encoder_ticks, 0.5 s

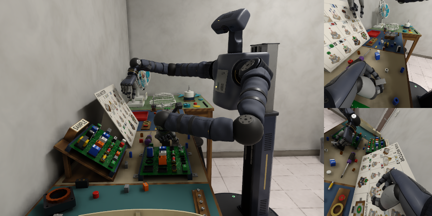R joints 89 54 -79 90 105 -66 -26, 580 -220 192, 0 0 -100, 50 86 0, 16, tips 15 25 124, 15 68 125, 6 44 74, -10 40 66, -21 39 60. L joints 45 50 -59 103 109 -67 -17, 395 109 30, -56 -26 -79, -43 90 0, 4, tips 15 -33 124, 16 -60 125, 6 -44 73, -10 -40 64, -21 -39 58. Torso joints 634. Base. Camera 594 1065 401, -15 -97 -21, -99 16 -3
3060,2661,1146,3070,3243,1297,1750,16,15,25,124,15,68,125,6,44,74,-10,40,66,-21,39,60,2562,2614,1377,3217,3285,1289,1860,4,15,-33,124,16,-60,125,6,-44,73,-10,-40,64,-21,-39,58,634,0,0,2048

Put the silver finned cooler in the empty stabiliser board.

3061,2661,1146,3069,3243,1296,1750,16,16,25,124,15,68,125,6,44,74,-10,40,66,-21,39,60,2633,2618,1365,3273,3253,1253,1851,0,16,-43,121,17,-50,122,6,-44,67,-10,-40,60,-21,-40,55,633,0,0,2048
